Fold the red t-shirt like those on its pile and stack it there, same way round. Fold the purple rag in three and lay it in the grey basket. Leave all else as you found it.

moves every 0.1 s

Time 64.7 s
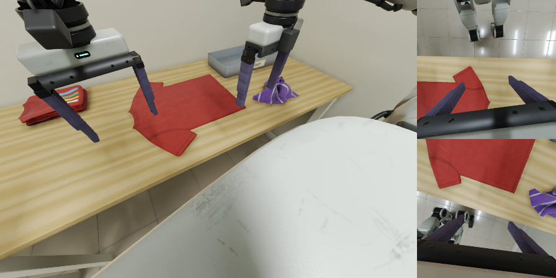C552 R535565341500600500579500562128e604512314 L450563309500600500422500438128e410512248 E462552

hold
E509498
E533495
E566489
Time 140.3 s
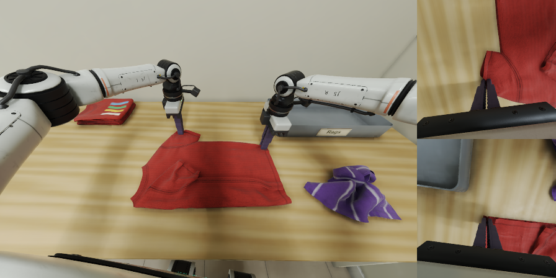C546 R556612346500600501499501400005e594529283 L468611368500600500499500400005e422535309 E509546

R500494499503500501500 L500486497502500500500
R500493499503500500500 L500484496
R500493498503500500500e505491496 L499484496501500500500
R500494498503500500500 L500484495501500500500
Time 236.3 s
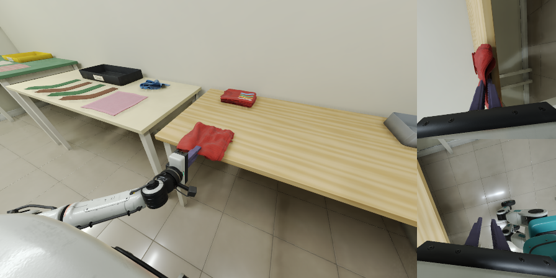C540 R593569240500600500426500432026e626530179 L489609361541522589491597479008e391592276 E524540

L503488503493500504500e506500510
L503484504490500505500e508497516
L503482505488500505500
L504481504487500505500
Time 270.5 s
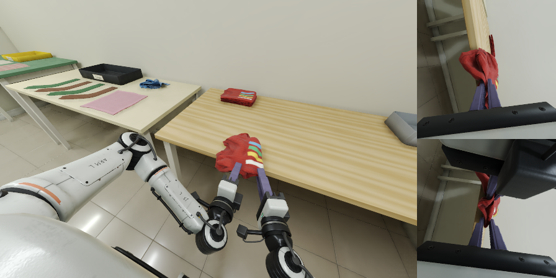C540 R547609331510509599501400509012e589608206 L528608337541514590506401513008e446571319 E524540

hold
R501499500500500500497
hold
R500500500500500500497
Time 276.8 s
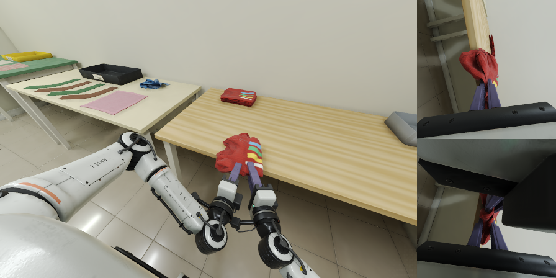C540 R540610339501507600500400507017e586607213 L528608337541515590506401513008e446571319 E524540

hold
hold
R502500498
R504500497499501500500
R506500497499502500500
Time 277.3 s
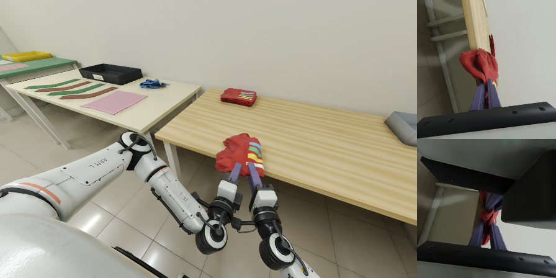C540 R540610338501507600500400507017e587607213 L528608337541515590506401513008e446571319 E524540

R506499497500503500500
R506499496500503500500
R506499496
R507500497500502500500
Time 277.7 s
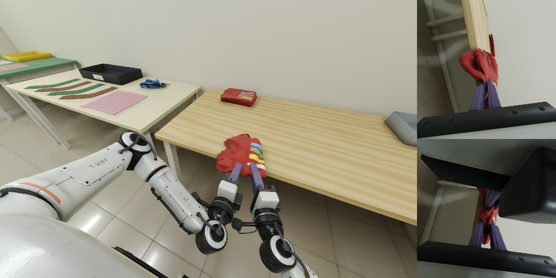C540 R542610337505507600500400507016e587608212 L529608337542514590505401513008e446571319 E524540

R507500497500503500500
R507499497499503500500
R506499497
R506499497500502500497
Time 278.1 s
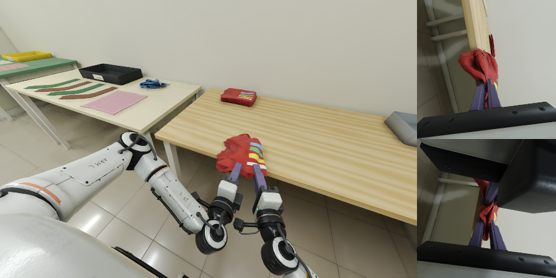C540 R545610336508508599501400508016e587608211 L529608337541514590506401513008e446571319 E524540

R506499496500503500496
R505499496500503500509
R505499497500502500497
R506499497500502500500
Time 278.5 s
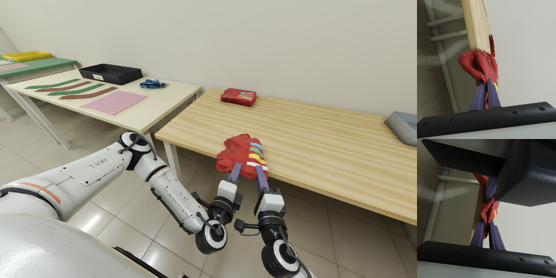C540 R547609334511508599501400508013e587608209 L528608337541514590506401513008e446571319 E524540

R506500497500502500500
hold
hold
R500499500500500500497
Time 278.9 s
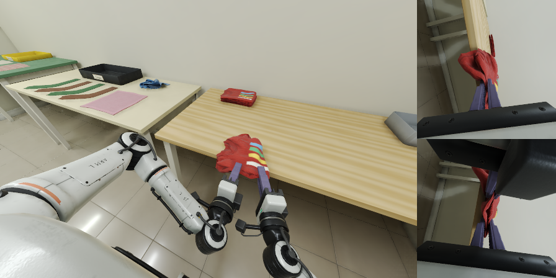C540 R548609333513508599501400508012e587608208 L528608337541514590506401513008e446571319 E524540

hold
hold
hold
R502500499500502500500
R503500497499503500496
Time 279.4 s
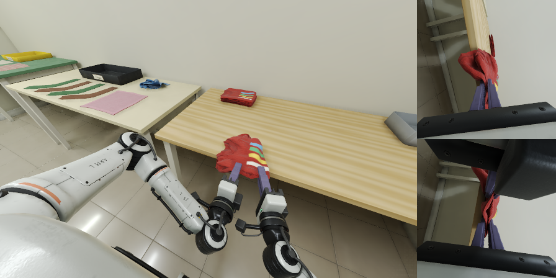C540 R548609333514508599501400508010e587608209 L528608337541514590506401513008e446571319 E524540

R503500496499504500497
R504499497499504500500
R504499497499504500500
R505500497500504500500
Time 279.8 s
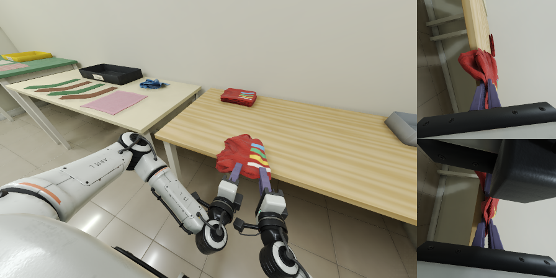C540 R549609332519510598502401510008e585609208 L529608337542514590505401513008e446571319 E524540

R505500497500504500500
R505500497499504500500
R504500497
hold
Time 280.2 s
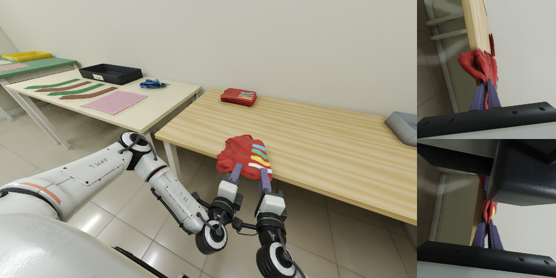C540 R550609331522511597503401510008e583610208 L529608337542514590505401513008e446571319 E524540

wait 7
L497501503500498500506
hold
L497500502
hold
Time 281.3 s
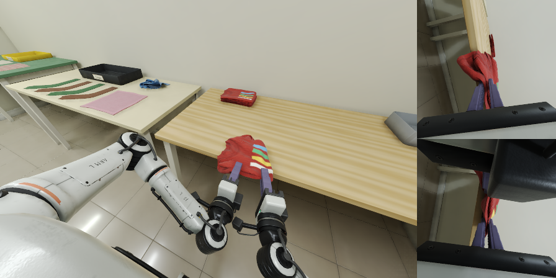C540 R551609331523511597503401510008e583610208 L528608337541514590505401514014e446571319 E524540

L498500501501500500500
L496500503501501500500
R500500500 L495500504500501500500
L495500504500502500500
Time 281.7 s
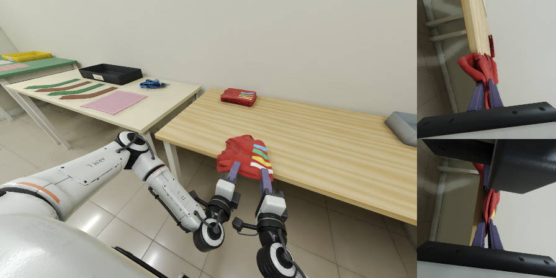C540 R551609331523511597503401510008e583610208 L527608338542514590505401513014e444570320 E524540

L494500504
L494500505500501500500
L495500505500501500500
L494500505501502500500
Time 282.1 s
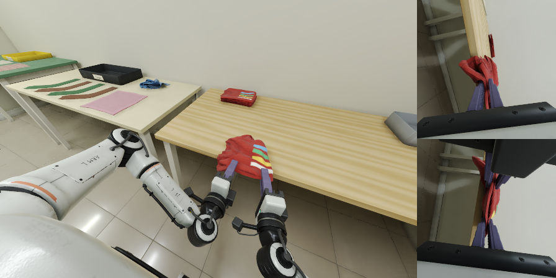C540 R551609331523511597503401510008e583610208 L525608340544514589506401513014e440568321 E524540

L494500504
L494500504500501500500
L495500504500502500500
L494500505
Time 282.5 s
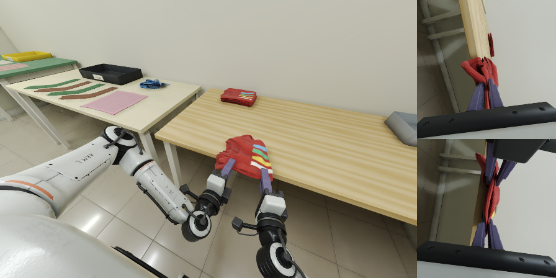C540 R551609331523511597503401510008e583610208 L523608341547513587506401512014e435566321 E524540

L493500506500501500500
L494500505e494494501
L495500503501501500500
hold
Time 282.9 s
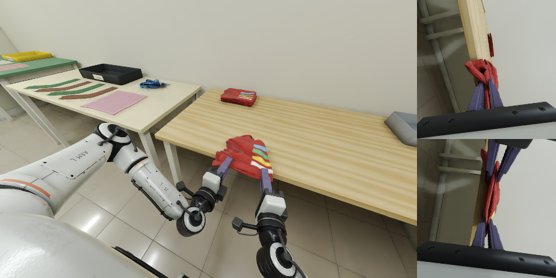C540 R551609331523511597503401510008e583610208 L520608343549512586506401511014e432564321 E524540

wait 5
L499501501
hold
hold
L498500502500500500500
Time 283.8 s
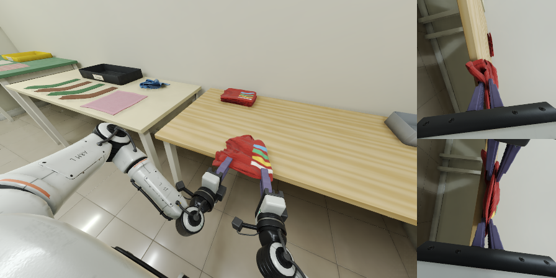C540 R551609331523511597503401510008e583610208 L520609343549512586506401511014e432564321 E524540

L496500503500501500500
L494500504500501500500
L494500505500502500500
L495500504500502500500
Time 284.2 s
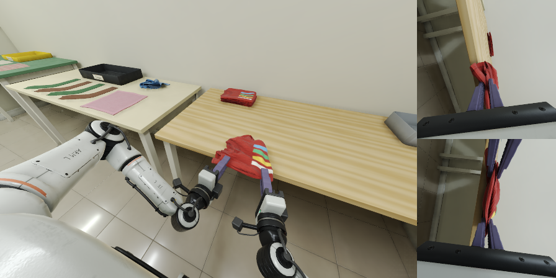C540 R551609331523511597503401510008e583610208 L518609345552512585506401511014e428562321 E524540

L495500504500502500500
L496500503e489498499
Le493502498
hold
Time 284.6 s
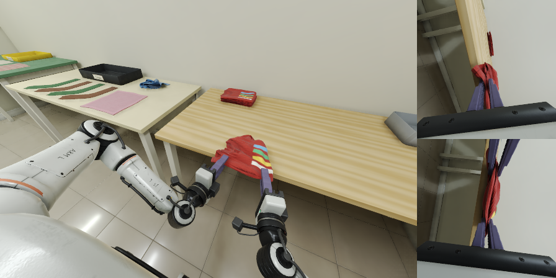C540 R551609331523511597503401510008e583610208 L517609346553512584506401511014e425562321 E524540

L500500500500500500486
hold
hold
hold
hold
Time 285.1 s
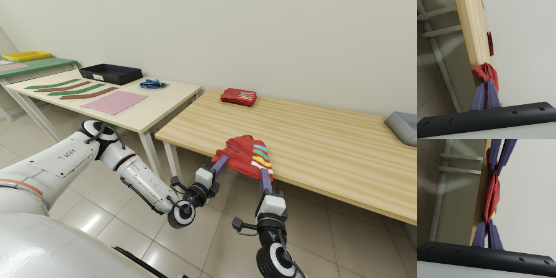C540 R551609331523511597503401510008e583610208 L517609346553512584506401511007e424562321 E524540

hold
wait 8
R502493501498500501500 L500494502498500501500
R503486502495500502500 L502487504495500502500
R504483503494500502500 L503484504494500503500
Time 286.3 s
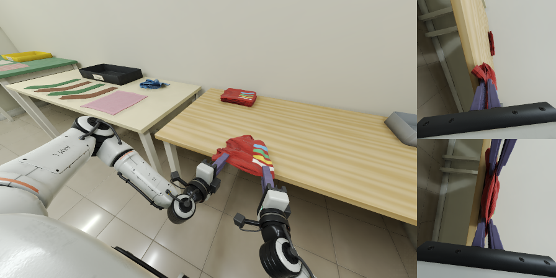C540 R552605331523516596505401515008e584609210 L518605347553517583508402515007e423559321 E524540

R505484504494500502500 L503484504494500503500
R505484504494500503500 L503483505494500503500
R505483504494501503500 L504483505494500503500
R506483504495501502500 L505483505494500502500e500481502
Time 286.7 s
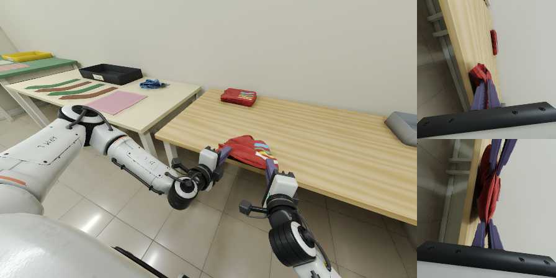C540 R553599333522524594508403523008e585607216 L519599349553526581512404523007e421551322 E524540

R507483505495500502500 L506483506494499502500e503480503
R508483505494500503500 L506483506494500503500e501479502
R508483505494500503500e506489521 L506484505494500503500
R508483505493500503500 L506483506494500503500
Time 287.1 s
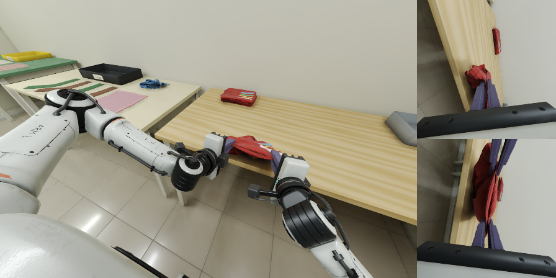C540 R557590336521534592513406532008e588604224 L522590351551536578516407533007e421542323 E524540

R509482506493500503500 L507483507493500503500
R509483507493500503500 L508483508493499503500
R511483507493501503500 L508483508493499504500
R512482507492501503500 L510483508492500504500
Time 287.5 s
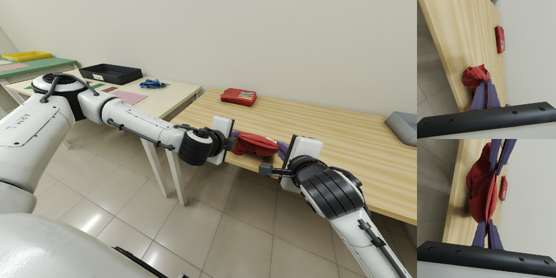C540 R560583338519543588517410541008e589598234 L526583354549546574520411541007e423533323 E524540

R512482508492500503500 L511482509492500503500
R513482509493500503500 L511482510493500503500
R515482509493500503500 L512482510493500504500
R515482509493501503500 L513482510493499504500
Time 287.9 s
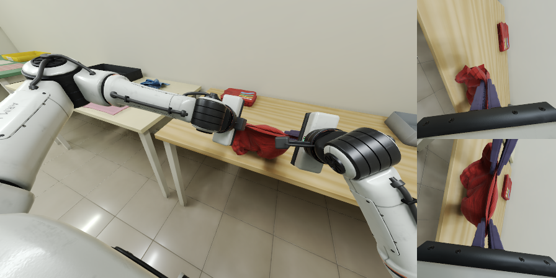C540 R566574342516555582521417552008e590590244 L532574358546557567526418552007e426526323 E524540

R516482510493501503500 L514482511492499503500
R517481510493500504500 L514481512492500503500
R517480511493500504500 L515481512493500503500
R518481511492501503500 L516481512493500504500
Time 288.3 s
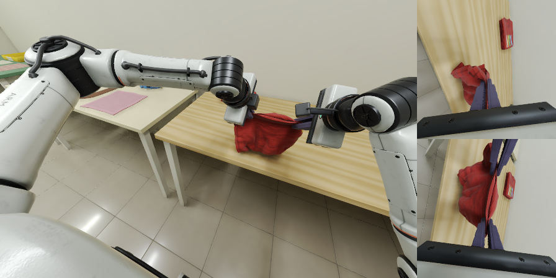C540 R573566347513565575525425561008e591580253 L538566362543567560529426561007e433519323 E524540

R519481512492501503500 L516481513493500504500e523486498
R520480512493501503500 L517481514493499504500e525487497
R519482511494501503500 L516482513494499503500e525490497
R513489507496501502500 L510490508496500502500
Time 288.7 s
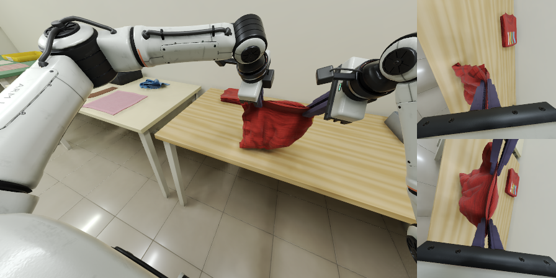C540 R580558351510573568529433568008e591567260 L546558367540575553533434568007e443514322 E524540

L503497504
hold
hold
hold
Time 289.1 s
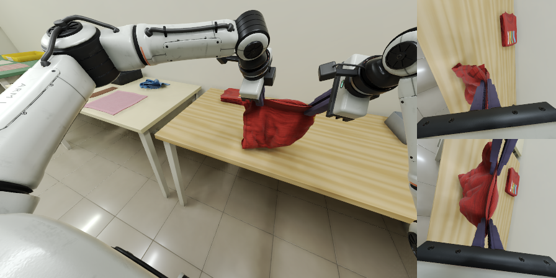C540 R581558352510573568529433568008e591565260 L546558368540575553533434568007e445514322 E524540

hold
R501500500
hold
hold
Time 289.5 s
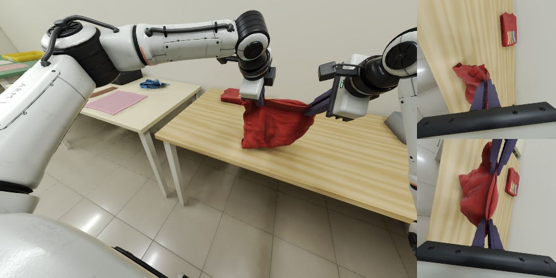C540 R581558352510573568529433568008e591565260 L546558368540575553533434568007e445514322 E524540

hold
R505496521 L502496522
R509492542 L506492542
R509493546 L507494547
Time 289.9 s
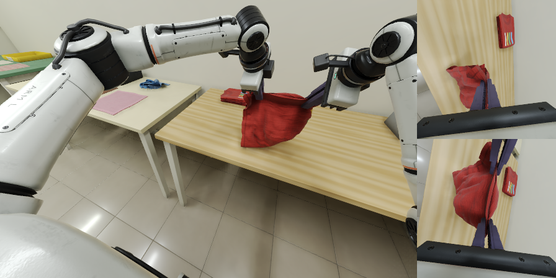C540 R583556363510573567529433569008e589560264 L548556379540575552533435568007e449515322 E524540

R508494540 L505496542
R506494533 L504496534
R505496527 L502498529
R503499519 L500500521
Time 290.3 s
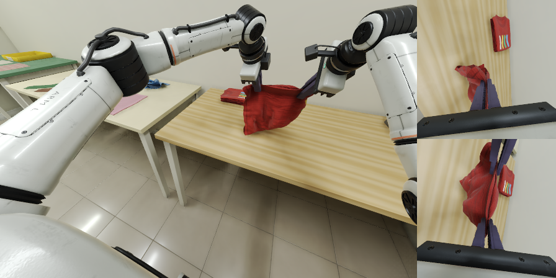C540 R585554376509574567529434569008e583548269 L550554392540575552533435568007e458518321 E524540

R501500512501500499500 L499501513501499500500
R500503504503500498500 L497503505504499499500
R498507497506500497500 L495508498506499498500e481499504
R495515490507501497500 L492516491506500498500
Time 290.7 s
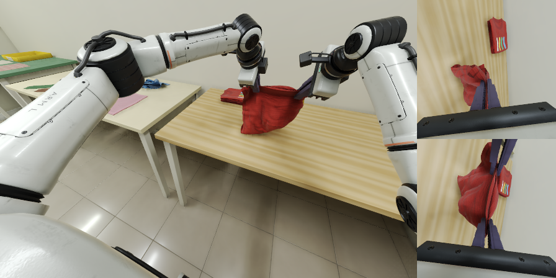C540 R584556377511569571527429565008e583551269 L549556393542570557531430564007e455519322 E524540

R493522484507501497500 L490522485506500498500
R490528480507500497500 L488529480506500497500
R489532477506500497500 L487532477506500497500
R488533474506500497500 L486534476506500498500
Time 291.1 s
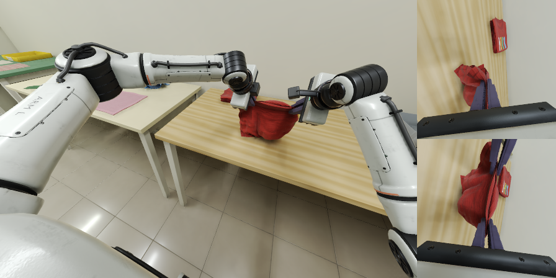C540 R579567370514562577525422558008e587571260 L545567385545563563528423558007e442522324 E524540

R488533474507500497500 L486534475506499498500
R489532475507500497500 L487533475507499498500
R490530476506500496500e501536468 L487531477507499497500
R491527477507500496500 L488527479508500497500
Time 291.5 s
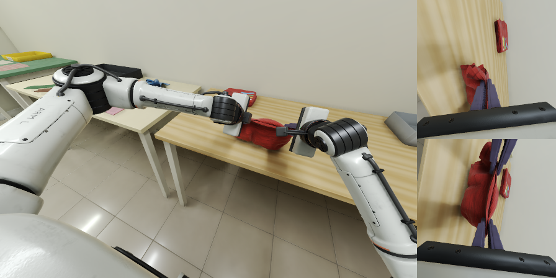C540 R574582358517551584520415548008e589588247 L539582373547554570523416549007e434530325 E524540

R491524478508500496500 L489524480509500497500e491519501
R492522479509500496500 L490523480509499496500
R492521479509500496500 L490522480509499496500
R491522479509500496500 L489522480509500496500
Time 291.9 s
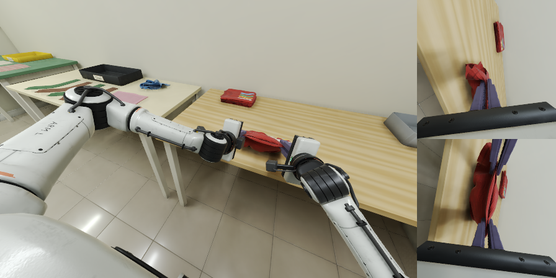C540 R570592349520539590514408536008e589600231 L535593364550541576519409537007e431541325 E524540

R491521479509501496500 L489521480510500496500
R491520479509501496500e493521465 L489521479510499496500
R492520479509500495500e493519464 L490520479510499496500e503526498
R491519478510500495500 L490519479509499496500
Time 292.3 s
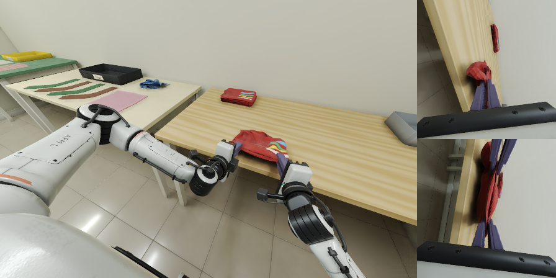C540 R565600339522525594508403523008e586607216 L531600355552527581513404524007e430552324 E524540

R491519478510500496500 L490519479509499496500
R491519478509500496500 L489519478510500496500
R491518479508500496500 L490518480509500496500
R494511486505500497500 L493511487506499497500
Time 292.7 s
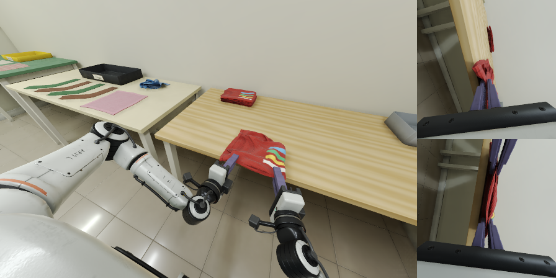C540 R561608330523512597503401511008e580612200 L527608346554514583507401512007e431563322 E524540

hold
hold
L500500501500500500500
hold
L499500501
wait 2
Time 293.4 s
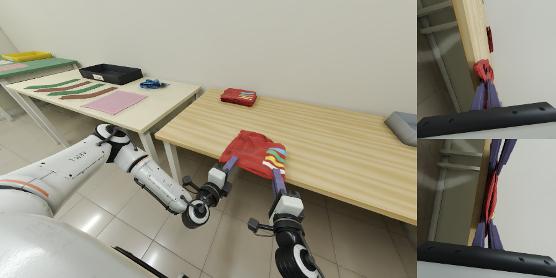C540 R561608330523511597502401511008e579612198 L527608346554513583506401511007e432565321 E524540

R501500500501500500524 L499500501501500500526
hold
hold
L500500501500499500500
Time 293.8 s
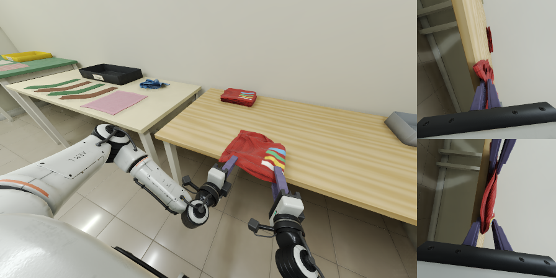C540 R561608330523510597502401510032e579612198 L526608346553513584506401511007e432565321 E524540

hold
hold
hold
hold
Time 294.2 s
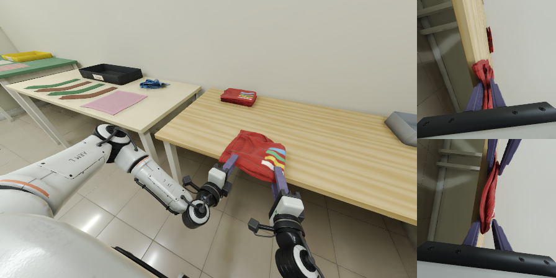C540 R561608330523510597502400510032e579612198 L526608346553513584506401511031e432565321 E524540

hold
hold
R499500498 L498500497
R497501484 L492501485e499502499
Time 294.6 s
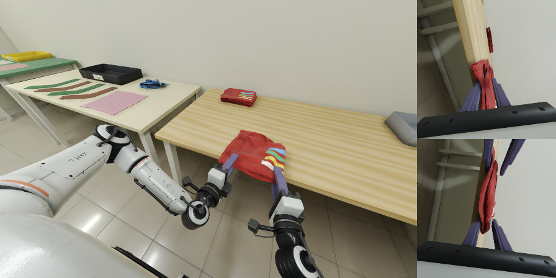C540 R561608329523510597502400510032e579612197 L526608344553513584506401511033e432565321 E524540

R494501470 L486502473e498506498
R492501465 L484501470e494512495
R492502469 L484501475e486517491
R493501477 L485500483e484515490
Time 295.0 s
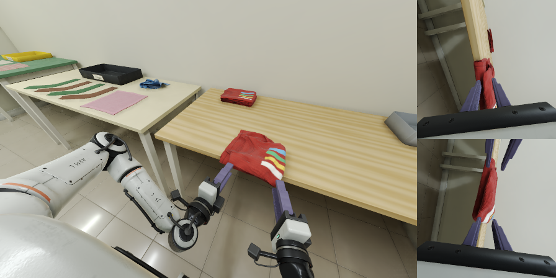C540 R558609315523510597502401510032e578611185 L519609333553513584506401511033e429570319 E524540

R493500484 L487500491500501500500e484506493
R495501491 L486498500498503502500e477491498
R495500496500501500503 L483496507495505504500
R493500499 L478491512493506505500
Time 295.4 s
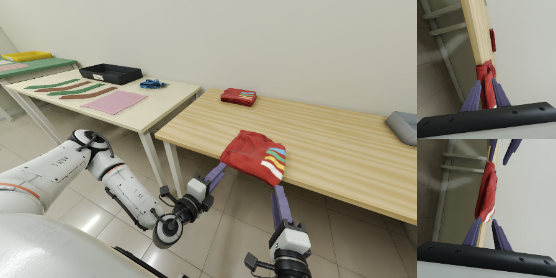C540 R555609311524510597502401510032e577611181 L512607334557519580511402516033e418566317 E524540

R491500501e495502504 L474488514494506505500
R493500501e504499508 L483492509496503503500
Re513497510 L495498503
Re517496511 L500500501500500500500
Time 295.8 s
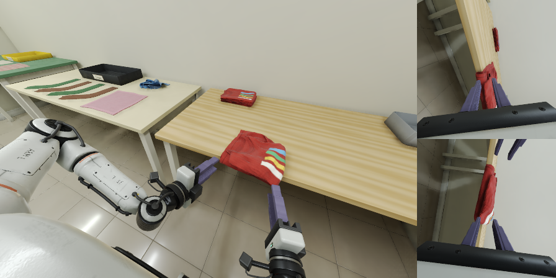C540 R553609311524510597502401510035e578611184 L506605337559525577516403520033e404556314 E524540

R495500502 L492496506498502501500
R488500503 L483490511495504503500e461478479
R489499502e498503511 L485491508496504503500e466484478
R496500501e510498513 L494496503
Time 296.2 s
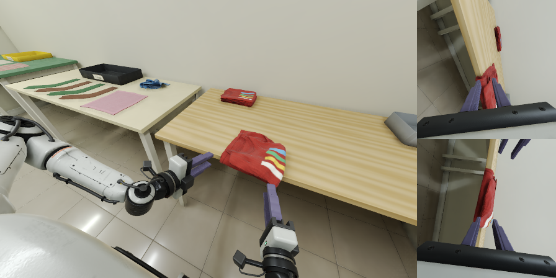C540 R549608312524510597502400510035e579611188 L501601340562531572520405524033e393550308 E524540

Re515495513
R496500502500500500503e507498513 L498498504499501501494
R486500505e493504512 L493494510496503504500
R485500505e490505513 L493492511496504504500
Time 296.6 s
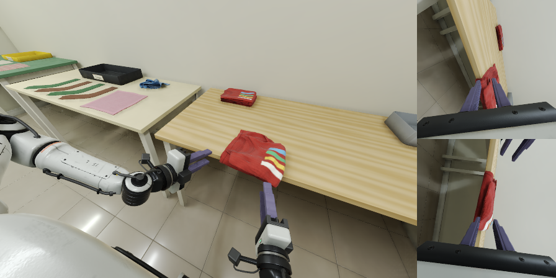C540 R546609314524510597502400510038e581611193 L499600343563536569524407526031e389547305 E524540

R492500502e502500513
Re511495514
R497500502e507496512 L499499503499500501495
R486499505e489504510 L496496512497502503500
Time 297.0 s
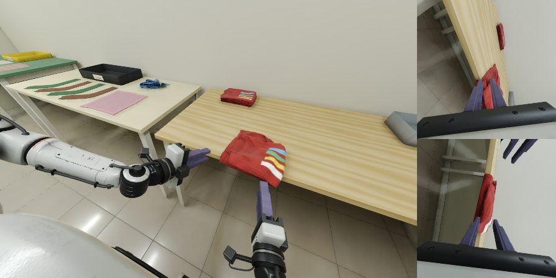C540 R544609315524510597502400510038e583611199 L498599344563539567527408528022e387544303 E524540

R476499509 L496492521495504505494
R472500511499501500500 L498490526494505505500
R470499513500501500503 L502490527494506505494
R467498514e473504524 L504490528494505506500
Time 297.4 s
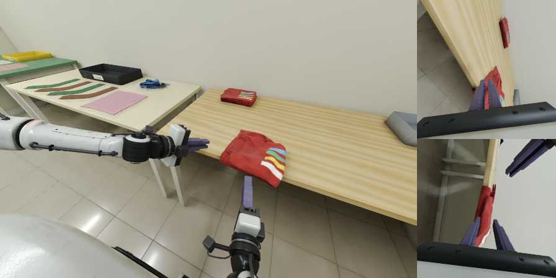C540 R531608320525510596502400510038e571614205 L498595356565549559536413533009e385538301 E524540

R470498513e479501524 L506491525495504505500
R484499508 L504495514
R495500502
L499501500500500500500
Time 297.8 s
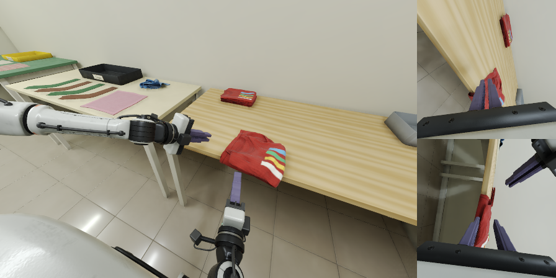C540 R524608323525510596502400510041e565615212 L499593361565553555540415535009e388533304 E524540

hold
L500501500
hold
hold
R500503509500503500500
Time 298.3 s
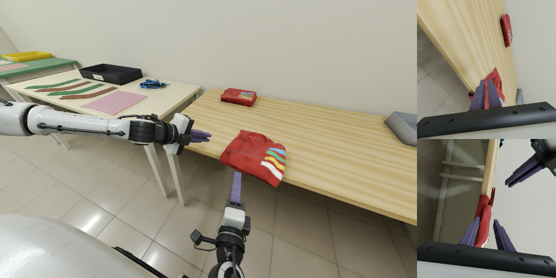C540 R525608323525510596502401510041e565615212 L499593361565553555540415535009e388533304 E524540

R500505518500507500500
R501505521500508500500
R502504519501507500500e485496522
R504502518501507500500e488495523
